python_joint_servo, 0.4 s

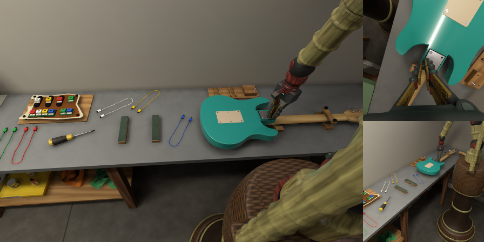R joints 17 20 42 96 0 23 44, 501 -145 107, -1 0 -100, 88 47 -1, 8. Torso joints 392. Base. Camera -89 362 832, 62 -7 -78, -7 -100 3
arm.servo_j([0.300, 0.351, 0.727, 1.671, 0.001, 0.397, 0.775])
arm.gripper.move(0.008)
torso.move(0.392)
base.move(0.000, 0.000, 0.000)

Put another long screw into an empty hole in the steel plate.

arm.servo_j([0.297, 0.368, 0.721, 1.654, 0.012, 0.403, 1.631])
arm.gripper.move(0.000)
